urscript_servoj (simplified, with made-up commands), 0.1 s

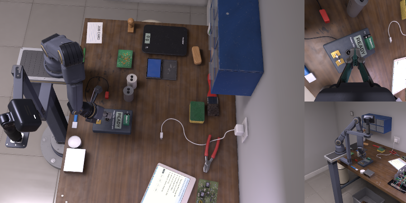R joints 53 38 -13 141 -93 -40 136, 323 -170 80, 47 26 -85, 86 -33 38, 0. Camera 508 -878 1680, 0 44 -90, 100 6 3
servoj([0.9267, 0.6669, -0.2197, 2.4678, -1.6198, -0.6976, 2.3801])
rq_move(255)

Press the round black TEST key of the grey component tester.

servoj([0.8886, 0.7412, -0.2599, 2.4684, -1.5248, -0.7361, 2.2770])
rq_move(254)
